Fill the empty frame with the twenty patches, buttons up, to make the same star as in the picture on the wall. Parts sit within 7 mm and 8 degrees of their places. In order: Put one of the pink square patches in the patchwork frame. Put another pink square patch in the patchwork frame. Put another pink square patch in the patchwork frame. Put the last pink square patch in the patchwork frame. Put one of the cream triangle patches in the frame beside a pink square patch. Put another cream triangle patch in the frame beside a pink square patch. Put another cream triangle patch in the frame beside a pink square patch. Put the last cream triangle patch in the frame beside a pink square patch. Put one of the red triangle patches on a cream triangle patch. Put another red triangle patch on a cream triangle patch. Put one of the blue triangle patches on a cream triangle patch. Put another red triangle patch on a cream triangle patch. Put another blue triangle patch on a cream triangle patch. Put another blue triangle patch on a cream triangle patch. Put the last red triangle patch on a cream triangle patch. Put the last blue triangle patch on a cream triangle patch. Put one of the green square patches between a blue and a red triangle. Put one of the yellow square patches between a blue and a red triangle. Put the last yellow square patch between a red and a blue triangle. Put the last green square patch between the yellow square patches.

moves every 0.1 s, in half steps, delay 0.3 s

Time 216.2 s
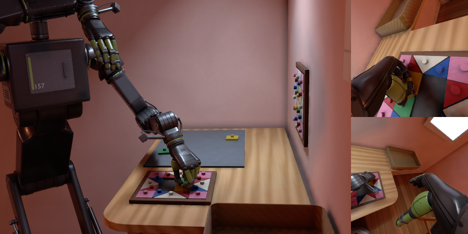C513 R447529557499600500557500418096t515488623i521606624m504606625r487607622l472604602e370491533 L500629553500600500443500582003t518467607i518443608m507455562r490457556l478458551e467594646

Lt500504500i499496500
Lt500507500i499490499m500500502r500501501l500501501
Lt500507501m500501506r500501502
Lt499503500r500502506l501502505
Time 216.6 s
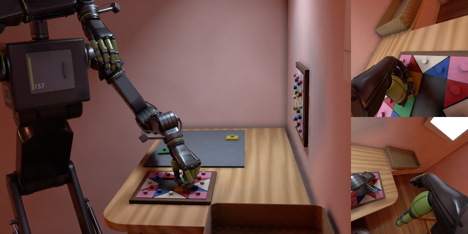C513 R447529557499600500557500418096t515488623i521606624m504606625r487607622l472604602e370491533 L500629553500600500443500582005t518468607i518441609m507455562r490457556l478458551e467594646

Li500499500m500500506r500501504
L497492500t500499499m500500506r500503504l500501503
L497484500r500502503l501501503
L501476507r500501503
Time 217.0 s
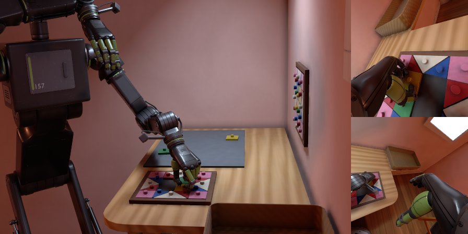C513 R447529557499600500557500418096t515488623i521606624m504606625r487607622l472604602e370491533 L500629554500600500443500582016t517475607i517432608m507456568r490459560l479460554e467594646

L507468520500498500500m500500501r500500502l500500502
L514466538500496500500r500500502l500500502
L525472560500494500500r500499501
L533480580500492500500r500499501
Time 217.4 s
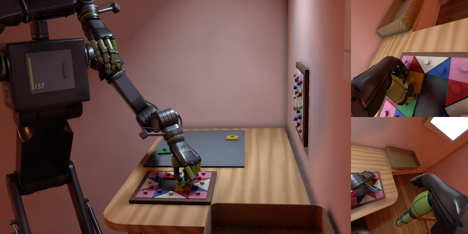C513 R447529557499600500557500418096t515488623i521606624m504606625r487607622l472604602e370491533 L501626555500600500442500582015t517474606i517432608m507456573r490461564l479461558e468593646

L537486591500490500500r500499501
L538492596500490500500
L538496596500490500500
L538498596500490500500
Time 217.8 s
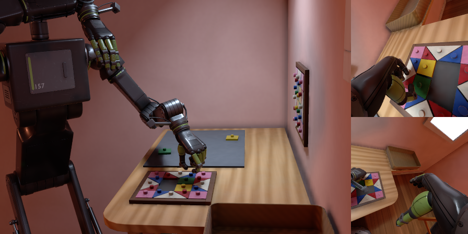C513 R447529557499600500557500418096t515488623i521606624m504606625r487607622l472604602e370491533 L507620569500600500438500579014t517474606i517432608m507456574r490460565l479461559e471592657

L538498598500490500500
L538498598501490502500
L540498597501490502500
L540498597502492499500
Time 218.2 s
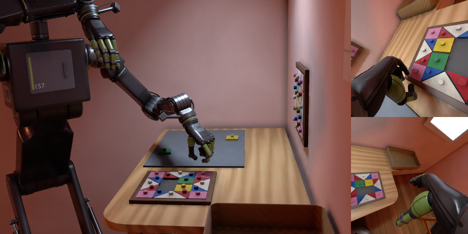C513 R447529557499600500557500418096t515488623i521606624m504606625r487607622l472604602e370491533 L516620590500600499432500574014t517474606i517432608m507456574r490460566l479461559e471588676

L538498598502492499500
L538498598500490500500e476480552
L540498597500490500500
L537500597502490499500
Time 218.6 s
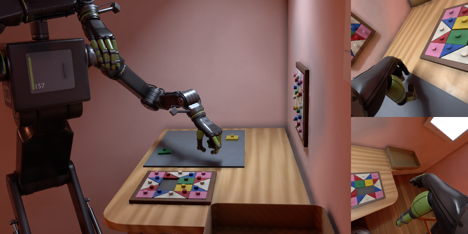C513 R447529557499600500557500418096t515488623i521606624m504606625r487607622l472604602e369491533 L526620615500600500427500568014t517474606i517432608m507456574r490460566l479461559e468580696

L540498597502490499500
L538498598501490502500
L538498598500490500500
L538498596502490499500
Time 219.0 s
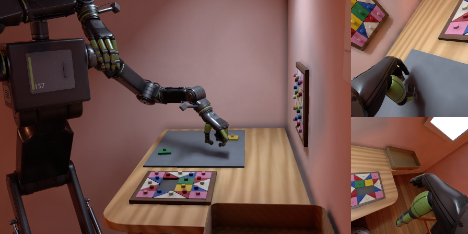C513 R447529557499600500557500418096t515488623i521606624m504606625r487607622l472604602e369491533 L534620633500600500423500563014t517474606i517432608m507456574r490460566l479461559e464577703

L538498596502490499500
L537498597502490499500
L537498597500490500500
L537500594500492500500
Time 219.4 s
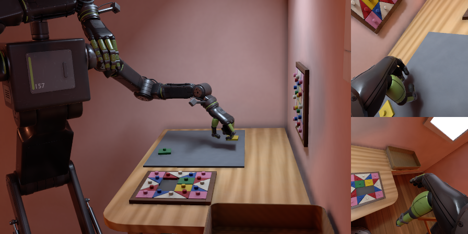C513 R447529557499600500557500418096t515488623i521606624m504606625r487607622l472604602e369491533 L544620655500600500418500558014t517474606i517432608m507456574r490460566l479461559e460573709

L535506588502492499500
L529512575503492500500
L519516554502494499500
L511514532502496499500
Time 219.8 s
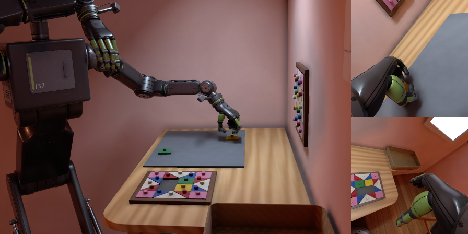C513 R447529557499600500557500418096t515488623i521606624m504606625r487607622l472604602e369491533 L553621676500600499414500552014t517474606i517432608m507456574r490460566l479461559e460571711

L502506514
L500498503
L497498500500500500500
hold
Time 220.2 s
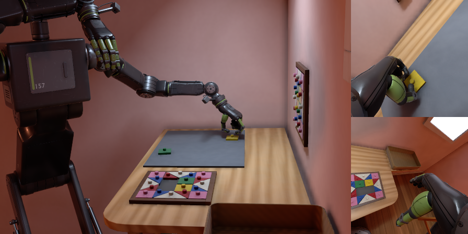C513 R447529557499600500557500418096t515488623i521606624m504606625r487607622l472604602e369491533 L557624687500600500412500548014t517474606i517432608m507456574r490460566l479461559e462570710

L497502500t500495500i500505500
L496512498
L497518497i500505500
L499512498t500498500i501505500
L497504500i501505500
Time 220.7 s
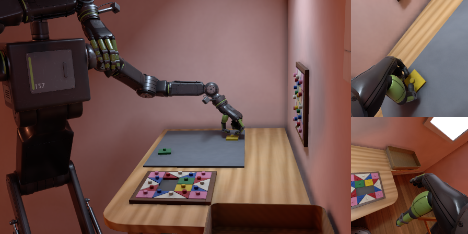C513 R447529557499600500557500418096t515488623i521606624m504606625r487607622l472604602e369491533 L557625687500600500412500548011t517471606i517435608m507456574r490460566l479461559e462570710

Lt500498500i501505500
Lt500497500i500505500
Lt501500500i500501500
Lt500499499i500502498r500500499l500499499
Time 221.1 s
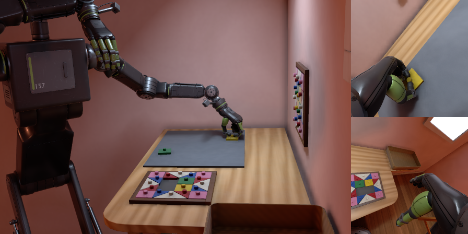C513 R447529557499600500557500418096t515488623i521606624m504606625r487607622l472604602e369491533 L557628686500600500412500548005t517468606i519441608m507456574r490460566l479461559e462571709

Lt501497498i501504497m500500497r500500497l501500498
L497494500l501500497
L497484500t500496498i501505498m500500497r500500497l501500497
L496472495500502500500m500500497r500500497
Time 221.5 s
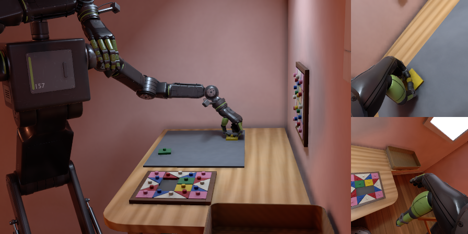C513 R447529557499600500557500418096t515488623i521606624m504606625r487607622l472604602e369491533 L557628686500600500412500548003t518468606i518442608m507456574r490460565l479461559e462571709

L489462481500506500500m500500497l500500498
L476460462500514500500t500498499i501504498m500500497r499500497l500500498
L464466441500522500500t500499499m500500497r499499498l500499499
L454474424499528498500m500500499
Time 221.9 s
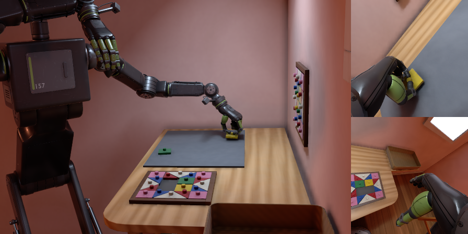C513 R447529557499600500557500418096t515488623i521606624m504606625r487607622l472604602e369491533 L557624686500600500413500549002t518466606i518442608m507456569r491460561l479461555e462571710

L448482413498532501500r500499500l500499500
L444488409498534501500i500504498
L444494406500534500500t499498499r500499500
L444498406500534500500i501505498r500499499e509500495
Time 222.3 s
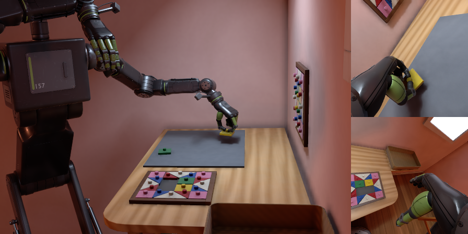C513 R447529557499600500557500418096t515488623i521606624m504606625r487607622l472604602e369491533 L548618671501600500423500564003t518467606i519442608m507456566r490459559l479460554e459570712

L446496407498534501500t500497498i501505497m500499499l500499499e515496493
L444496409498534501500i501506497m500499498r500499498l500499498e519498489
L444496406497534500500m500499497r500499498e524498485
L444496406497534500500r500499498e527498480
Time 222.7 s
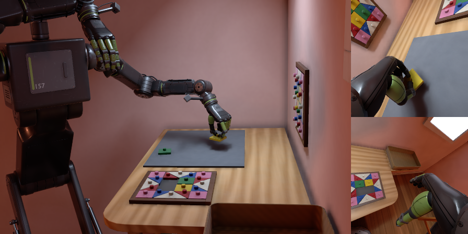C513 R447529557499600500557500418096t515488623i521606624m504606625r487607622l472604602e369491533 L536617651500600501443499582002t517466606i519442608m507456567r490458559l479460554e460571711

L446496407498534501500l500500499
L446498407498534501500
L443498407500534500500
L443496407499534498500
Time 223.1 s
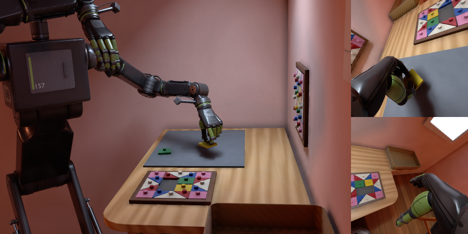C513 R447529557499600500557500418096t515488623i521606624m504606625r487607622l472604602e369491533 L524617630500600500466500594003t518466606i518442608m507455564r490457557l478459552e465570708

L443494407497536500500
L444496406498536501500
L444496406498534501500
L443496404498534501500
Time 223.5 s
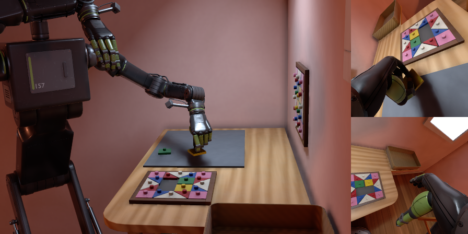C513 R447529557499600500557500418096t515488623i521606624m504606625r487607622l472604602e369491533 L512617609500600501492499600003t518466606i518442608m507455564r490457557l478459551e474569700

L442496405497534500500
L444498409497534500500
L446502414500532500500
L454508426500526500500t499497499
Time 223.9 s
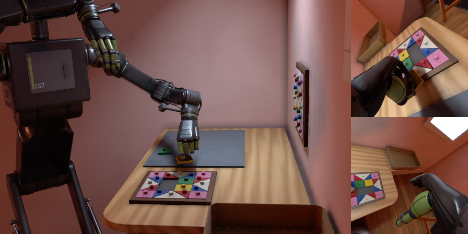C513 R447529557499600500557500418096t515488623i521606624m504606625r487607622l472604602e369491533 L500617589500600501518499598003t518466606i518442608m507455564r490457557l478459551e481574684

L466516447499518498500
L477522470497512500500i501505497
L488524489t500498499
L497520500m500500501r500500501l501500501
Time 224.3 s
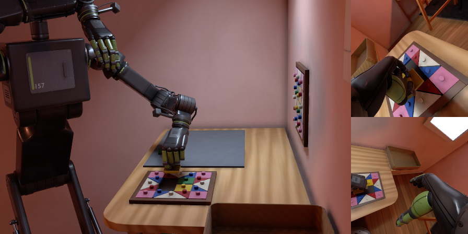C513 R447529557499600500557500418096t515488623i521606624m504606625r487607622l472604602e370491533 L490619571500600501539499592003t517467606i518442608m507455564r490457557l478459551e482580664

L498508501500500500500
Lm500501502r500501501
hold
hold
